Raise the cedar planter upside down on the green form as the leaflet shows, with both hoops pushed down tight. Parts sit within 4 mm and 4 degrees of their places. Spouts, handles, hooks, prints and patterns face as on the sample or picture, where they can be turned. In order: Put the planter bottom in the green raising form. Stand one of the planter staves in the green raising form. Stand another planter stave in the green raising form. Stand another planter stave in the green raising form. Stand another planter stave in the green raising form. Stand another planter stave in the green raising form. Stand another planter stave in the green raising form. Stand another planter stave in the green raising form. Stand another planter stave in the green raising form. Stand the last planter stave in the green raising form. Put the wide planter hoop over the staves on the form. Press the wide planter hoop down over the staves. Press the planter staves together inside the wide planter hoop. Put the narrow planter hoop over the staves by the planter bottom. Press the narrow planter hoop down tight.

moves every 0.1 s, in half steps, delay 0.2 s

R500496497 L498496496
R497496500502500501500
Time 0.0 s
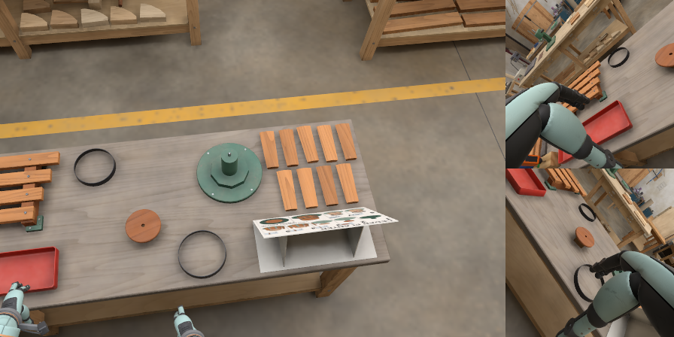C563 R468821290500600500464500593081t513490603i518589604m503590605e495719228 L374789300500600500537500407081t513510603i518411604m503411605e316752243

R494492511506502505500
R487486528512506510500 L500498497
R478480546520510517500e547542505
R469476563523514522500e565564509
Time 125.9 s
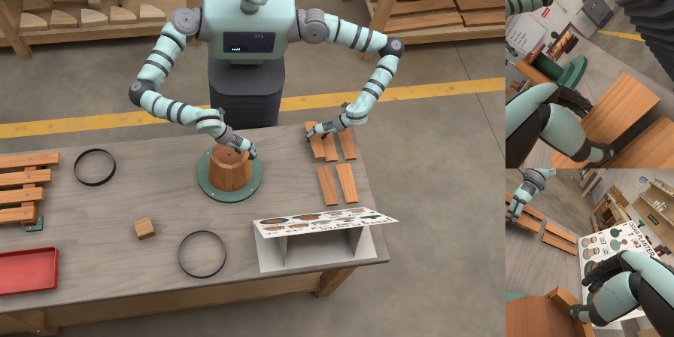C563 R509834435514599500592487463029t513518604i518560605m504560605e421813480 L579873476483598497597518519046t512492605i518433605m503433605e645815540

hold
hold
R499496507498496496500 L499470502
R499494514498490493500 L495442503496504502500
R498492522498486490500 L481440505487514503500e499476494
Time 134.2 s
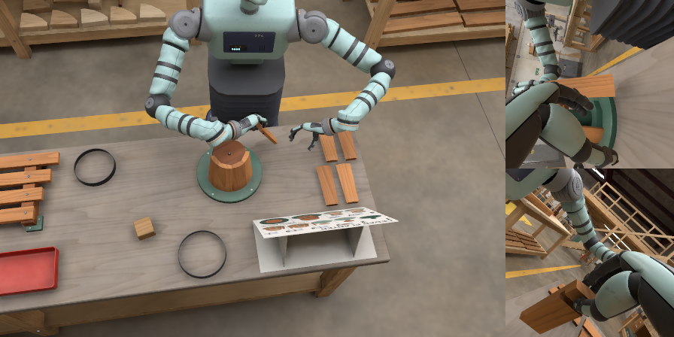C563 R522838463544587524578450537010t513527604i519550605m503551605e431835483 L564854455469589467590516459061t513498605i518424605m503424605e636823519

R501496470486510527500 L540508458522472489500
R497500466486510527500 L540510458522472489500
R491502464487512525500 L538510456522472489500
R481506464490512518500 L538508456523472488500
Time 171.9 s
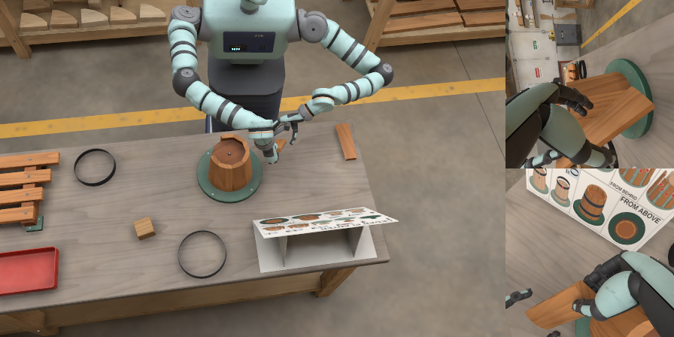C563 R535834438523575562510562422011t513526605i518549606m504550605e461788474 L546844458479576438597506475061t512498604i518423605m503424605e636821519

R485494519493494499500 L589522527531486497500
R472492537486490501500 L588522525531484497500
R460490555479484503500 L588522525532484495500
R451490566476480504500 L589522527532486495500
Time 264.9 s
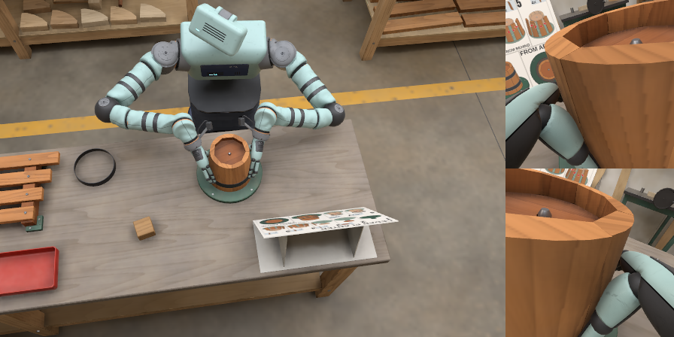C563 R482868438548588506513500401081t500482598i510595601m501592604e386838480 L510868443451586488476500597081t498518598i512402600m501407605e593855491

R520504511503498497500t531519507i512484506m504495501 L479502503503500500500t535480507i511522508m504508502
R522508511505498497500t533521506i512482506m504495501 L480504502t536478507i511523508m505508502
R522510511t534523506i512480507m504494501 L479506503504502501500t536476507i510525508
R522512511t536525506i511478507 L476508504t536473507i509526508m503508502
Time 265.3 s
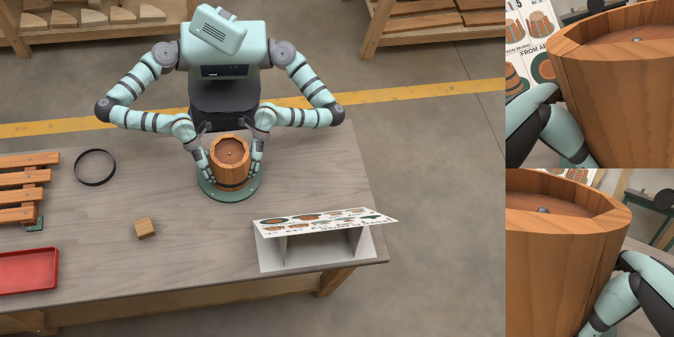C563 R481868437548587506513500401081t502482598i514596601m503592605e386839480 L510869443452587488475500597081t501518598i514403600m503408605e593854491

R524514512503498497500t536527506i510475508 L475510502t536472506i508528508m502509501
R499498502500500500500t536529506i507475507m502493502 L499498502500500500500t537472506i508529508
Rt536532505i506473507 Lt537472505i508531508m501509501
Ri503473507m500495501 L489498501t533472504i505530506
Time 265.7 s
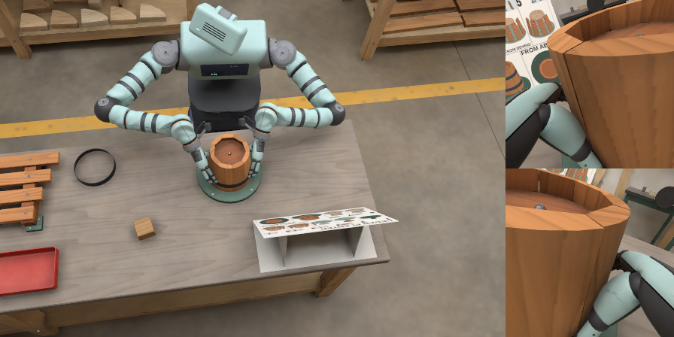C563 R480868437548587507514501401081t506481599i520596601m505591605e385839481 L511869443452587488476500597081t505518599i517404601m505410605e595854492

R513500506t529533505i499475506m499499500 Lt530471504i504529506
Rt528533504i500474506m499500499 Lt529470504m499501500
Ri499474505m498502499 Lt528469505i503529505m499499500
R515504507505502497500i498473505m498503499 L482498503504498501500t528468505i502530506m499498500
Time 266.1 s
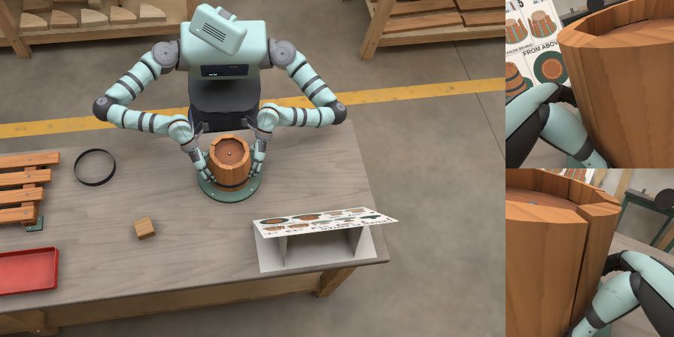C563 R479868436548588506514499401081t512481599i524592603m505586606e384839482 L513869443453588488476501597081t512520599i520408603m506416606e595854493

R518508507509502495500t527534505m499503500 L480498502508498496500t527467505m499497500
R518512507509502495500t526534505i497472506 Lt527465505m499496500
R518514507508502496500i497471506m500501500 L482502500i502532505m499497499
R518516507i496469506 L483506502504498501500m499498499
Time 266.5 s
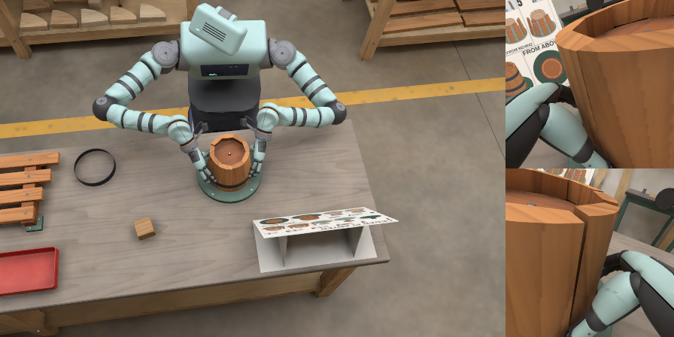C563 R479868437550586508515500401081t511481600i523593603m504589605e384839482 L512869443455589490476499597081t511519600i519408603m504413606e594852491

R518518507t526534505i496469506 L483506502t527466505i502533506
Rt525534505i496468506 L482506500t526466505
Ri496467506
Ri496467506
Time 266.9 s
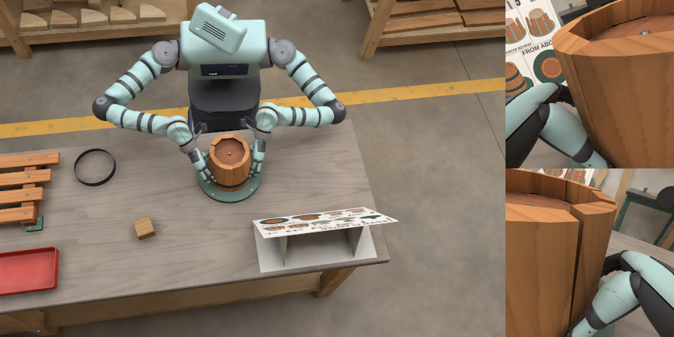C563 R479868437551585508515500401081t511482600i522593603m504589605e383840482 L512869443456589491476498597081t511518600i519408603m503411605e594852491

Rt525534505i496466505 Li501534505
Ri496466505 Lt525466505
R516518506509504502500i496466505
Rt525534505 Li502534505
Lt525466505i502534505
R516520506510504500500i496465505 L482506500503500500500
R518524507511504496500 L482504500505500497500
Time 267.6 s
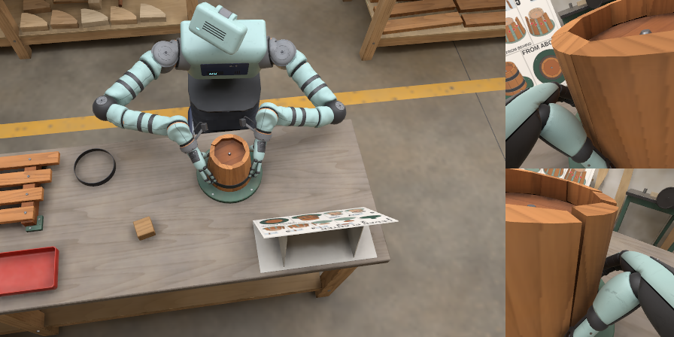C563 R480868437551586507515500401081t510481600i520592603m504589605e384840482 L512869443456589491476498597081t511518600i518409603m503411605e594853491

R518524507512504495500 L482504500505498497500i502535505
R518526507 Lt524467505
Ri496465504
Ri496464504
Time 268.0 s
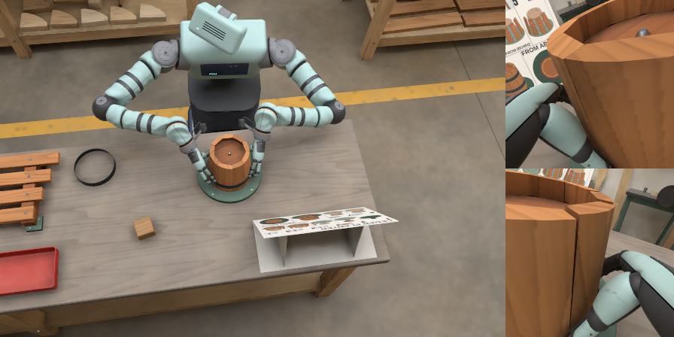C563 R480868437554584508515500401081t510481600i519591603m504589605e383841483 L512869443458591492476498597081t510518600i518408603m503411605e593851490

Lt525467505
Ri497464504 Li502536505
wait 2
Li502536504
Rt527534505
Li502536504
hold
Ri498463504
R519524505 L482506500
Lt526467505
R519526508
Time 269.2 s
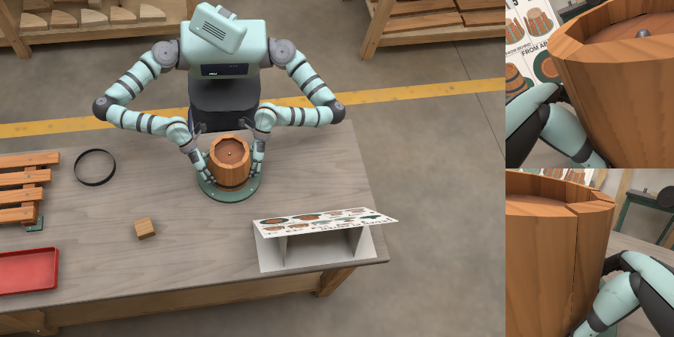C563 R480868437554584508515500401081t510481599i518591604m504589605e383841482 L512869443458591492476498597081t510518600i517409603m503411605e593851490

hold
hold
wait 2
R521526507510502500500 L482506500500498500500
hold
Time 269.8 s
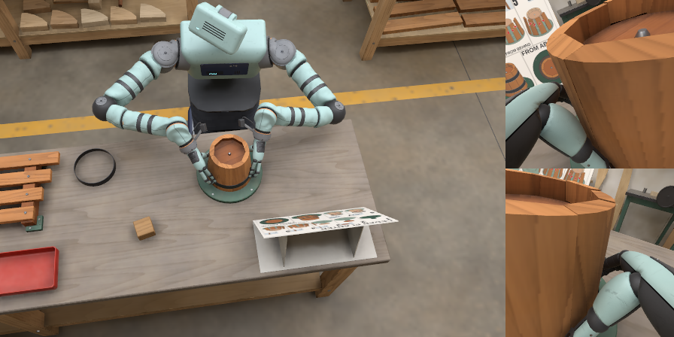C563 R480869437554584508515500401081t510481599i518591603m504589605e383841483 L512869443458591492476498597081t510518600i517409603m503411605e593851490

R518526507511504499500 L483508499i503536504
Rt527535505 L483508499502500501500
R521526507
L482508500502498501500
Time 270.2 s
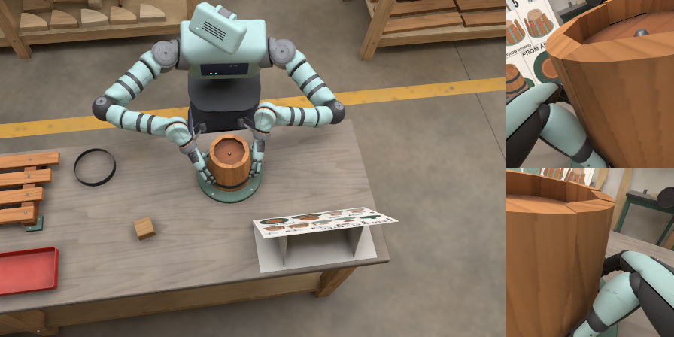C563 R480869437555583507515499401081t510481599i518591603m504589605e383842483 L512869443459591492476498597081t510518600i517409604m503411605e593851490

Rt528535505 Lt527467505
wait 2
L483510499
L484512500
L484514500
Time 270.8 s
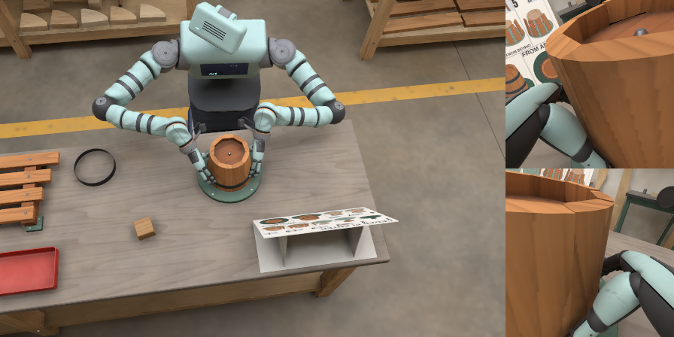C563 R480869437555583507515499401081t510481599i517591603m504589605e383842483 L512869443460591492476498597081t510518600i517409604m503411605e593851490

Li503536504
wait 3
L482516500
Ri499463504 L482518500
L483518499
L483520499
Lt525466505
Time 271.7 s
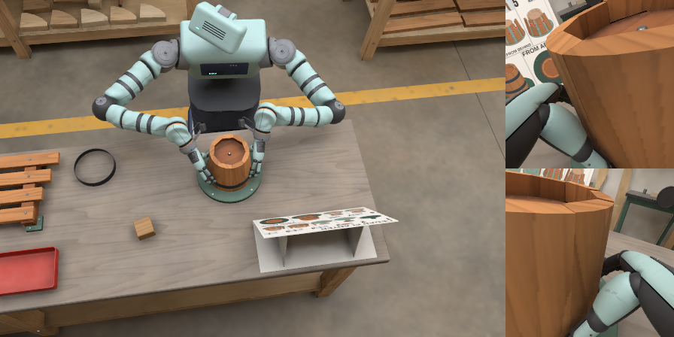C563 R480869437555583507515499401081t510481599i518591603m504589605e383842483 L513869443459591491476499597081t512519600i518409604m503411605e593852490

R521526507
L482518500t524466505
Rt528535505
hold
Lt523466505
hold
R518526507 L484518500i501535504
R516526506 L487518500
Ri497463504
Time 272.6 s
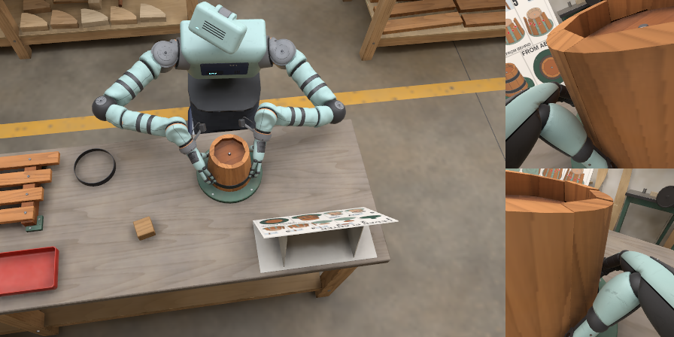C563 R480869437555583508515499401081t510481599i518591604m504589605e383842483 L513869443459591492477498597081t512518600i519409604m503411605e594852491

Lt521467505
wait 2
Lt520467505
R519524505t526535505 L487518500
R521526507
R521526509 L489518501t519467505
R520526511t526535505i496463504 L487518503
R517526511 L482518503t518467505
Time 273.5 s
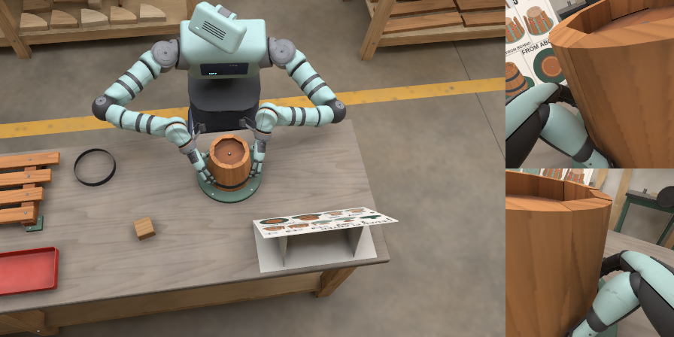C563 R479869437555583507515499401081t511481599i519591604m504589605e383842483 L513870443459591492477498597081t514518601i519410604m503411605e594852491

R514526509t525534505 L480516502t517467505
R513526506t525534505i497463504 L478516498i501534504
R513526503 L478518495t517468505
R514528501 L481518495
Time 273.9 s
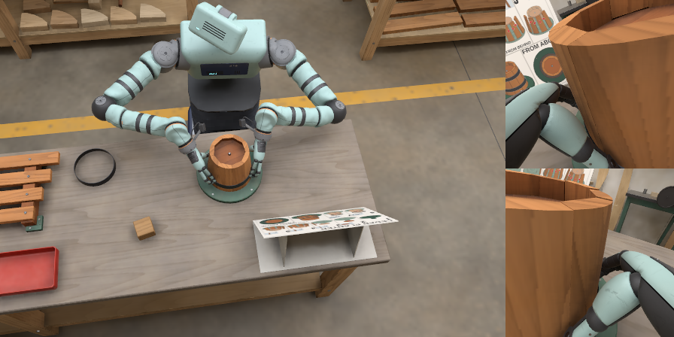C563 R479869437555583508515499401081t511481600i518591603m504589605e382842483 L513870443459591492476498597081t514517601i518410604m503411605e594852491

R516528500 L485518493t518467505
R520528501t524534505 L487520494
R522528502 L488520495
R520528504 L488520498
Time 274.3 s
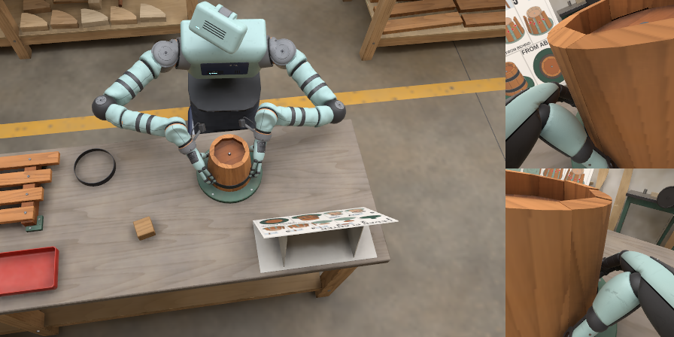C563 R479869437555583508515499401081t511481600i519591604m504589605e383842483 L513870443459591492476498597081t513518600i517411604m503411605e594852491

R519528505 L487520500t517467506
R518528507 L484520500
R516528506i496463504
Rt523534506
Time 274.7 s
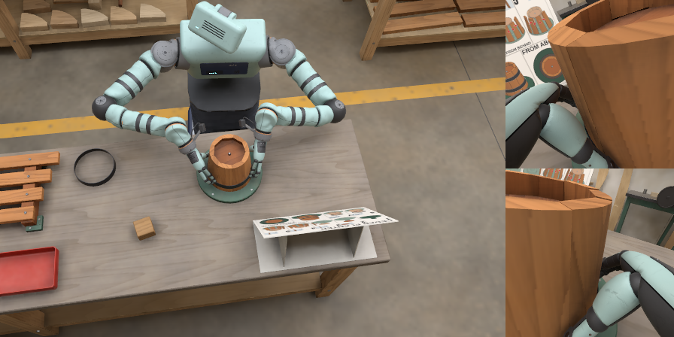C563 R479869437555583508515499401081t511481600i518591604m504589605e383842483 L513870443459591492476498597081t513518600i517411604m503411605e594852491

hold
Lt516467506
hold
Li503532504
hold
R510528503 L492516501
R494526501t522534506 L506514502
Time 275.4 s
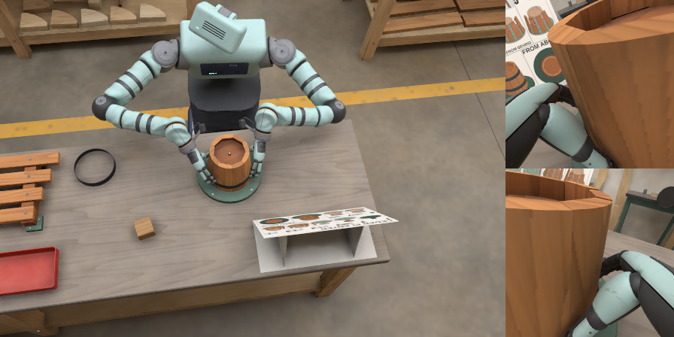C563 R479869437555583508515499401081t511481600i518591603m504589605e382842483 L513870443459591492476498597081t513517601i518411604m503411605e594852491

R481522498 L519512505t514468505
R468520495 L529508508
R470506496508504506500t511530504i498473501 L526498509499500504500t509476502i500519500
R476484501502504510500t508525502i500491499 L517486511497500510500t505484501i501506500
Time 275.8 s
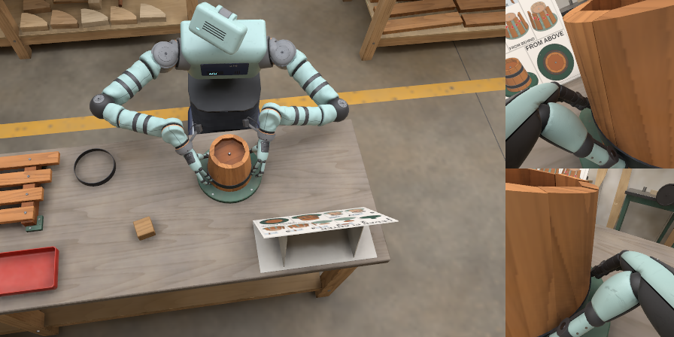C563 R474871436555583510515502401076t525490603i513567608m504589605e379842486 L518871444459591492476498597068t520501606i520432609m503411605e598852495

R469472500500502510500t504516501i502520500 L524476515497498513500t502494500i500491500
R449468497499502507500t502506500i503530498 L548470521498498512500t499502500i499476498
R443474494t490488500i504527496 L558470521t491517499i498475496
R453482495t487479498 L549478517499500502500t490521497i498482496e533492545
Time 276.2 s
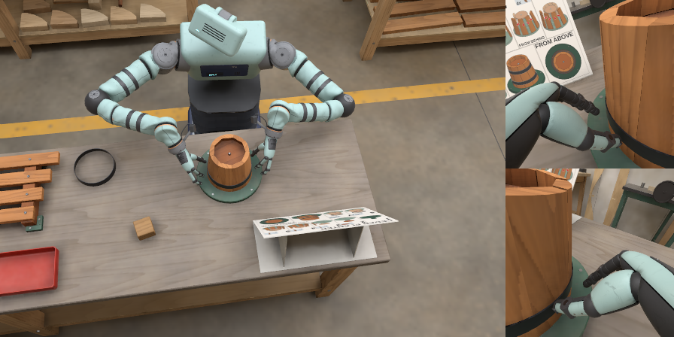C563 R466866435550586509514503401056t531513606i515574608m504589605e375836490 L525867447451587490476497597056t524488607i520429608m503411605e606850503

R471490494502500501500t486480497 L532490508t491517496
R488498495t490487497 Lt495510497
L503500500
Rt497497499i500504499
